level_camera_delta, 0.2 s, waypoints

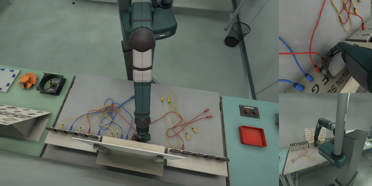R -29 901 124, -60 75 -29, 80 58 -17, 1, tips 19 34 106, 19 55 109, 7 45 62. Base. Camera 943, -1 90 44, 100 1 0

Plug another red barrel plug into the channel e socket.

R499497491497497501499t500513493i502486490m500500501 B500500500
